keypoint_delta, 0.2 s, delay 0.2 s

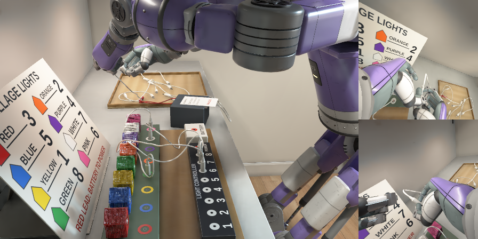R -153 256 887, -66 60 -45, -56 0 83, 0, tips 18 37 105, 19 56 107, 7 44 63, -10 42 56. L -158 203 854, 14 48 87, 81 -56 18, 13, tips 17 -27 107, 18 -67 108, 7 -44 74, -10 -40 66. Base. Camera 465, -1 40 92, 100 1 0

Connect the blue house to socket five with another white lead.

R501500499500493492495493499t502517489i504481486m500500500r500499500 L502503509496503499503498500t500500500m500500500r500500500 B500500500
